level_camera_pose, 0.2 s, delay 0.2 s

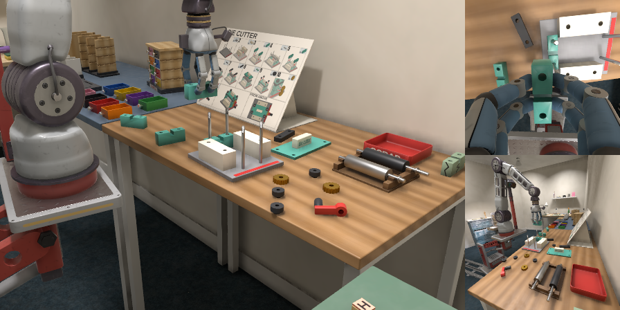R -82 275 1127, 0 100 1, 55 1 -83, 17, tips 18 -16 146, 18 17 146, -18 16 146, -18 -17 145. Base. Camera 1279, 0 38 92, 100 0 0
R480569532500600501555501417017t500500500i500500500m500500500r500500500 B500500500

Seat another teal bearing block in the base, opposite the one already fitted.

R499567514500600500558500419002t500532481i500454468m500455469r500544471
